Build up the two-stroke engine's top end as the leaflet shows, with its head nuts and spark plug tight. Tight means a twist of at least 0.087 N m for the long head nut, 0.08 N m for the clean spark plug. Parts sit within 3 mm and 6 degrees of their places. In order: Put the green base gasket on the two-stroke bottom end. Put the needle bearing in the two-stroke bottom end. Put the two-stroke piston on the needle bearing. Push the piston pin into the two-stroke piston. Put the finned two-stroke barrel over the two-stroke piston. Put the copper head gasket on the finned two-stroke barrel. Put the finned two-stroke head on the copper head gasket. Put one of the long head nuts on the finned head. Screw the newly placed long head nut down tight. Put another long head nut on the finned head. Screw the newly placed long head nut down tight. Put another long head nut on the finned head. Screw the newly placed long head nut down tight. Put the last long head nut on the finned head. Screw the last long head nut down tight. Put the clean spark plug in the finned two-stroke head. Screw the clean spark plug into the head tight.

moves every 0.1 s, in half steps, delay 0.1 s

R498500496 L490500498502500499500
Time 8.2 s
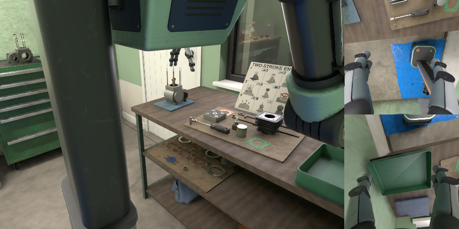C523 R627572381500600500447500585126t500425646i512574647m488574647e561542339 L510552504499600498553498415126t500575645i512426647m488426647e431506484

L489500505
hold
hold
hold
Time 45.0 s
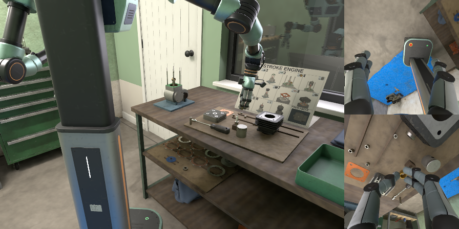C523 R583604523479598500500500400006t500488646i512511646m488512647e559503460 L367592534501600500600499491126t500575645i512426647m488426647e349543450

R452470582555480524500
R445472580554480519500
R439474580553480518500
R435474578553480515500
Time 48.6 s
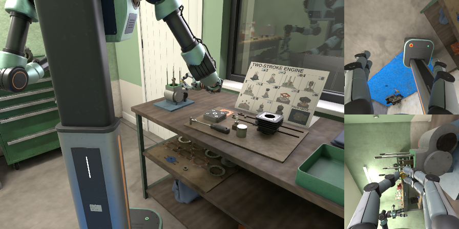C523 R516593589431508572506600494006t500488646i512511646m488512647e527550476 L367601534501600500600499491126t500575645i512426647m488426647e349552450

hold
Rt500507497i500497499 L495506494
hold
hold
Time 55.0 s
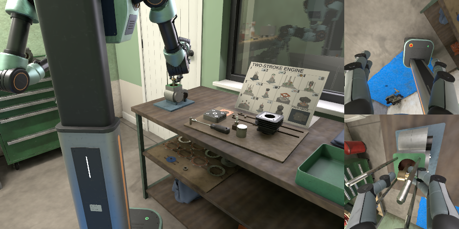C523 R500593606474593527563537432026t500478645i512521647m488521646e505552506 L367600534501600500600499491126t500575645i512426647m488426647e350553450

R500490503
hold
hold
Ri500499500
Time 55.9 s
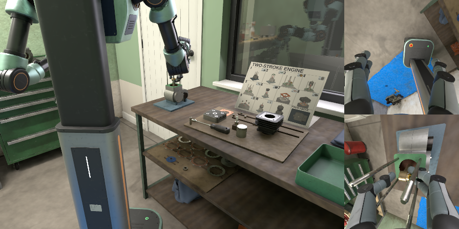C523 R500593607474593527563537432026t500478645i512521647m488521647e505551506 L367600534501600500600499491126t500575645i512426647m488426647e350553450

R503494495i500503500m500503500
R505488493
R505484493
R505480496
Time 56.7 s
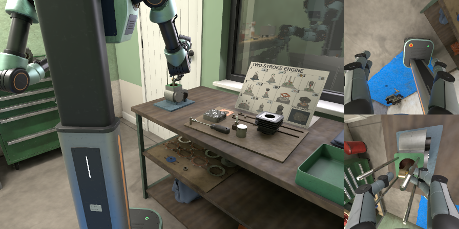C523 R501590606474593527564537432033t500474645i512524647m488524647e505551507 L367600534501600500600499491126t500575645i512426647m488426647e350553450

R494494505
R498494504
R501492504
R500492506
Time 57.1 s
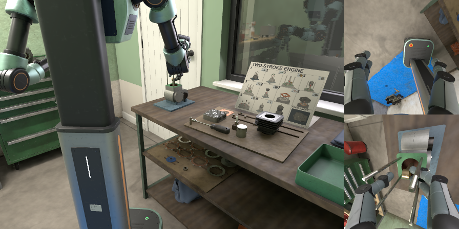C523 R500590607474593527563537432034t500474645i512525647m488525647e505551508 L367600534501600500600499491126t500575645i512426647m488426647e350553450

R497492505
hold
Rm500498500
Rm500497500
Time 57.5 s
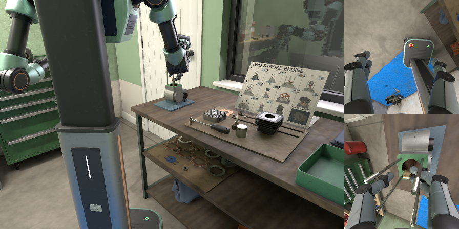C523 R500590608475593526563537432035t500474645i512526647m488526647e504550508 L367600534501600500600499491126t500575645i512426647m488426647e350553450

hold
R499490498i500498499m500496499
R501482492
R502470487m500496499
R502452490
R502436496502502499500m500499500
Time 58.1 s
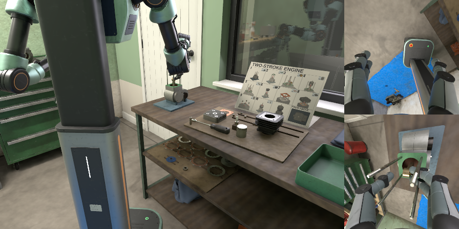C523 R500586607474593527563537432032t500474645i512524646m488523646e506550507 L367600534501600500600499491126t500575645i512426647m488426647e350553450

R500418500i500500501m500501500
R500410500
R499420498
R500436497m500501500
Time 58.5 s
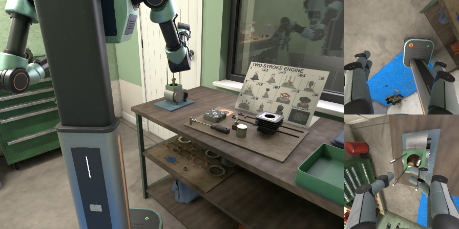C523 R500570607475593527563537432033t500474645i512524647m488524646e508547512 L367600534501600500600499491126t500575645i512426647m488426647e350553450

R500456497
R500472497
R500486497
hold
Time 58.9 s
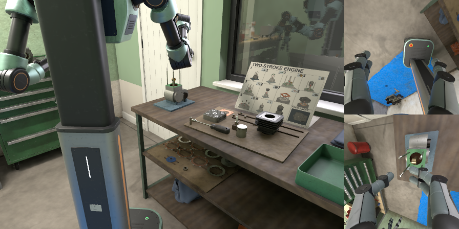C523 R500562607475593527563537432033t500474645i512524647m488524646e508546515 L367600534501600500600499491126t500575645i512426647m488426647e350553450

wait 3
R500500494
hold
hold
R502498496
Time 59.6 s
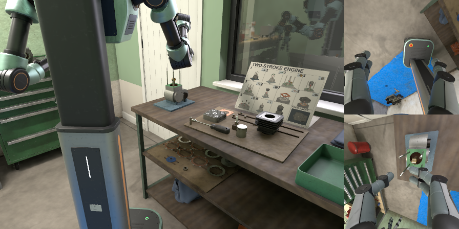C523 R500562606475593527563537432033t500474645i512524647m488524646e508546514 L367600534501600500600499491126t500575645i512426647m488426647e350553450

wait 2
R500496497 L496502495
R500486497e486464539 L496492495e512512553
R500470497e486448539 L496476495e512494553
R500454497e486436539 L495462494e512482553
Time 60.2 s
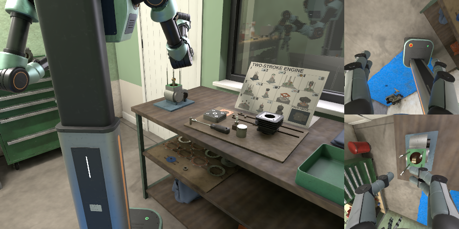C523 R500559606475593527563537432033t500474645i512524647m488524646e509543514 L367597534501600500600499491126t500575645i512426647m488426647e349550450

R502442496e489432542 L495452494e512480556
R502442496e487432543 L495454494e513482558
R500448497503500500500e486434542 L496460495e515484556
R500454497e485436540 L496464495e516484555
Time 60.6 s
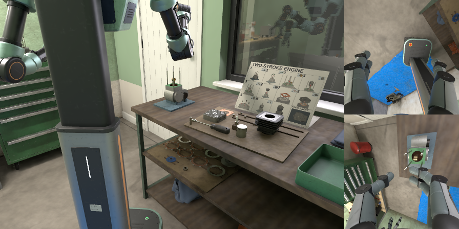C523 R500550606475593527563537432033t500474645i512524647m488524646e509536515 L367588534501600500600499491126t500575645i512426647m488426647e349543451

R500454497e485436537 L496466495e516484555
R499454496e483436539 L495466494e516484555
R499458496e483438539 L495470494e519484555
R500470497e482444537 L495480494e520488554
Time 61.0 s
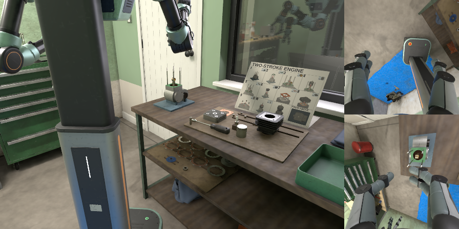C523 R500540606475593527563537432033t500474645i512524647m488524646e509525514 L367578534501600500600499491126t500575645i512426647m488426647e349532450

hold
R499492498
R499492498
hold
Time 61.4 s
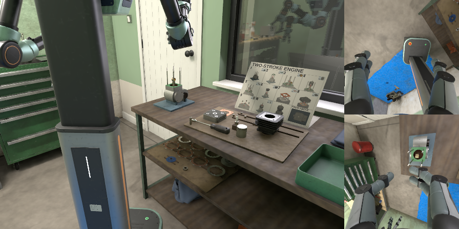C523 R500539606475593527564537432033t500474645i512524647m488524646e509523514 L367577534501600500600499491126t500575645i512426647m488426647e350529450

hold
R525504483505490496500t500492500i500508500m500508500
R555518468506480492500t500484500i500516500m500516500
R585532452505470488500t500485500i500516500m500515500
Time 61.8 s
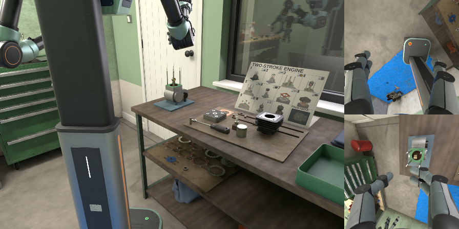C523 R505542604476593526569535437046t500467645i512531647m488531646e514523510 L367577534501600500600499491126t500575645i512426647m488426647e350529450

R604542443505462485500m500510500
R612546440507460483500
R614546435507458483500
R610548428505458482500
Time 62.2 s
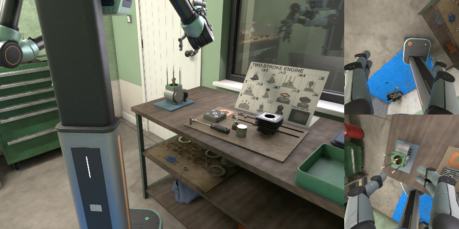C523 R527551592479595522588528463066t500458645i512541647m488540646e533519496 L367577534501600500600499491126t500575645i512426647m488426647e350529450

R609550421505456482500
R602552413504456483500
R597550407504456483500 L493506495
R593550400503454482500
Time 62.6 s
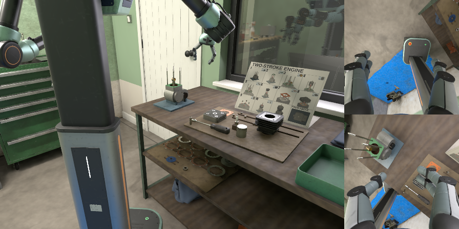C523 R547562576483597517598518496066t500458645i512541647m488540646e548509479 L367577534501600500600499491126t500575645i512426647m488426647e349529450

R591548397501454483500
R587550392500452484500
R577550390498452489500
R566552381494450490500
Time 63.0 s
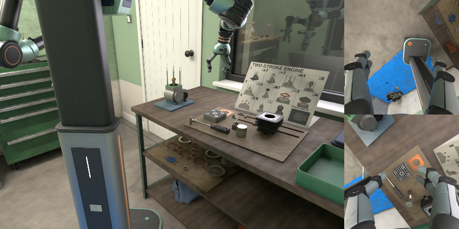C523 R563574556486599510595510531066t500458645i512541647m488540646e557495466 L367577534501600500600499491126t500575645i512426647m488426647e349529450

R558552375491448492500
R551550370488446495500
R544550371486448496500
R536550373487448498500
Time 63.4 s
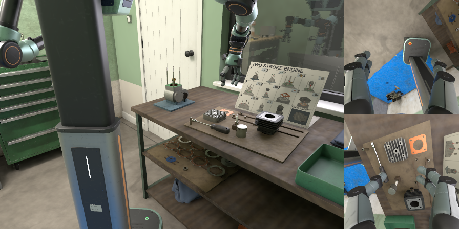C523 R573585533488599497577511563066t500458645i512541647m488540646e560488460 L367577534501600500600499491126t500575645i512426647m488426647e349529450

R527554370492448499500
R517552371494450502500
R509552373497452505500
R504550383500456506500
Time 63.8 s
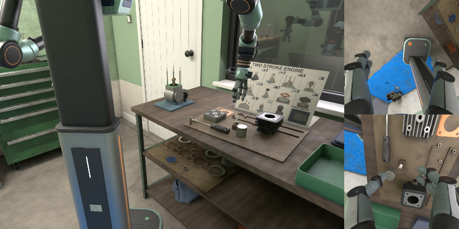C523 R578598508488598487549517585066t500458645i512541647m488540646e559487454 L367577534501600500600499491126t500575645i512426647m488426647e349529450

R501548395503462503500
R500548421510470494500
R498546446519480486500
R496536469521490484500
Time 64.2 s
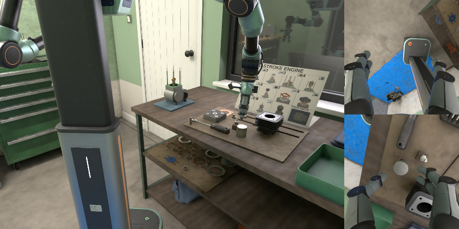C523 R579609492494599492530509595066t500458645i512541647m488540646e555489446 L367577534501600500600499491126t500575645i512426647m488426647e349529450

R497524487518496487500
R496512495511498491500
R496502495505500496500
hold
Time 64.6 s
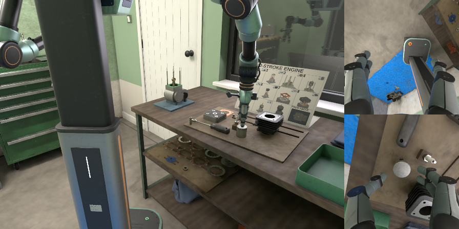C523 R578613491500600500528500596066t500458645i512541647m488540646e553491443 L367577534501600500600499491126t500575645i512426647m488426647e349529450

hold
hold
hold
R498518494
R498536494500498500500
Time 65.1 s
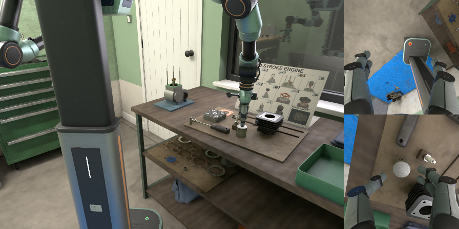C523 R579613491500600500528500596066t500458645i512541647m488540646e552492442 L367577534501600500600499491126t500575645i512426647m488426647e349529450

R496540495
R497530497
R496522495
R496514495
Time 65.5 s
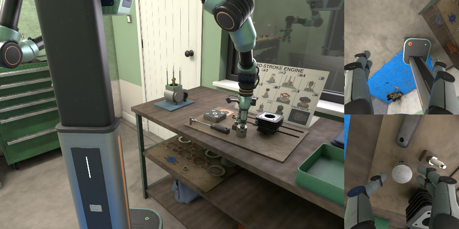C523 R578621491500600500528500596066t500458645i512541647m488540646e547502443 L367577534501600500600499491126t500575645i512426647m488426647e349529450

R498508494
hold
hold
Rt500504500i500496500m500496500
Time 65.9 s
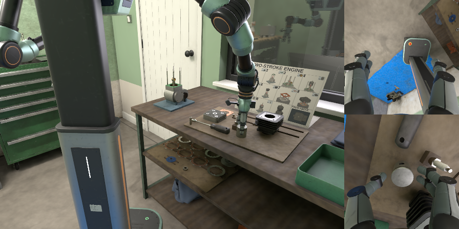C523 R578622490500600500528500596066t500458645i512541647m488540646e546503443 L367577534501600500600499491126t500575645i512426647m488426647e349529450

Rt500505500i500495500m500495500
Rt500505500m500495500
Rt500505500i500495500m500495500
Rt500505500i500495500m500495500
Rt500505500i500495500m500495500
